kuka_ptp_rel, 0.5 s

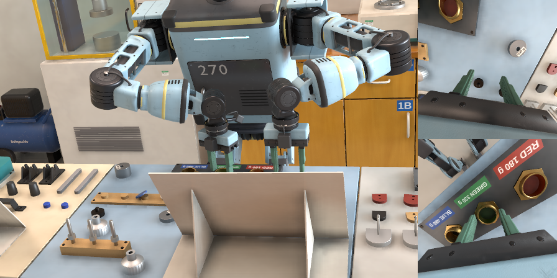R joints 102 12 -105 113 -105 79 -53, 327 5 42, -1 -1 -100, 38 92 -1, 50. L joints 108 50 -97 113 -96 81 -117, 447 229 110, 0 -1 -100, 0 100 -1, 58. Torso joints 448. Base. Camera 1873 500 862, -87 -29 -41, -27 96 -12

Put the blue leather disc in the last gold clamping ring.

R: PTP_REL {A1 1.02, A2 10.29, A3 4.48, A4 3.54, A5 5.05, A6 -0.42, A7 5.90}
L: PTP_REL {A1 0.01, A2 -0.11, A3 -0.01, A4 -0.03, A5 0.00, A6 0.04, A7 0.08}
